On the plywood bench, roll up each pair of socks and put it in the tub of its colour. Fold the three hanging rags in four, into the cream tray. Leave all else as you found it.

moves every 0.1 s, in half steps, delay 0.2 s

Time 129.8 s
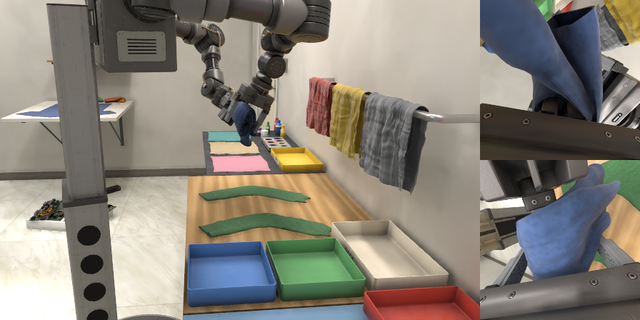C516 R500569575455589499582541539095e544488518 L504562573535518408561421508008e468500673

hold
R500500498500500500497
hold
R500500500500500500497
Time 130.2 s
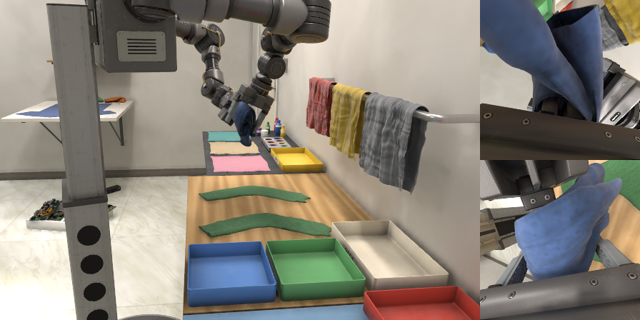C516 R500569575455589499582542539089e544489518 L504562573535518408561421508008e468500673

hold
R500500500500500500497
hold
R498498500500500500497
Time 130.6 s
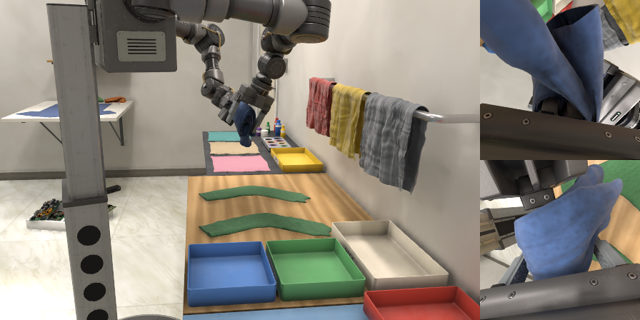C516 R500569575455589499582542539083e544489518 L504562573535518408561421508008e468500673

hold
R500500500500500500497
hold
R500500500500500500497
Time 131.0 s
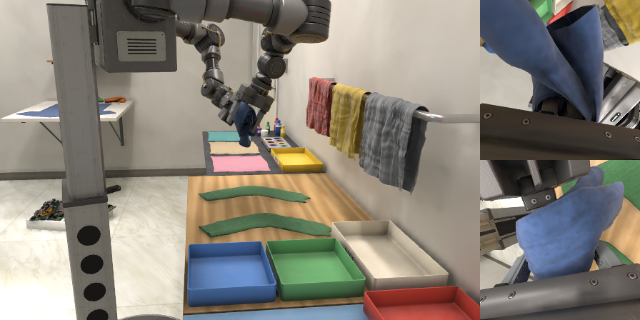C516 R500569575455589499582542539077e544489518 L504562573535518408561421508008e468500673

hold
R498500500500500500497
hold
R500500500500500500497
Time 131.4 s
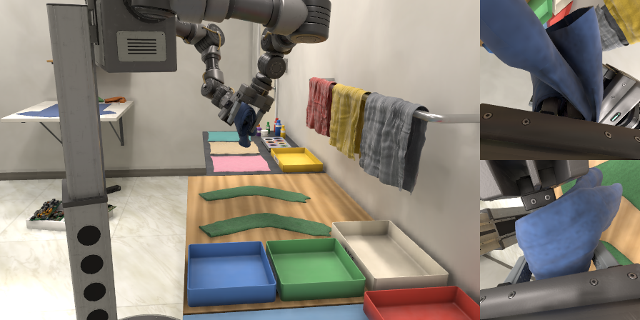C516 R500569575455589499582542539072e544489518 L504562573535518408561421508008e468500673

hold
R500500500500500500497
hold
R500500500500500500497
